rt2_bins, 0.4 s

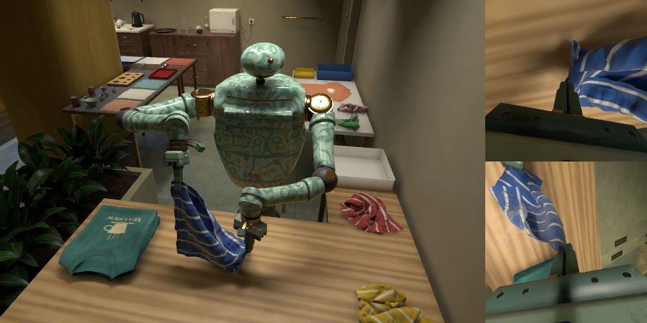R 473 -222 1161, 44 7 -89, 90 0 44, 2. L 474 18 922, 4 -3 -100, -44 -90 1, 2. Base. Camera 1337 131 1801, -85 -13 -51, -15 99 0

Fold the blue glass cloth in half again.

0 134 125 130 137 129 133 254 134 160 174 119 111 84 255 128 128 128
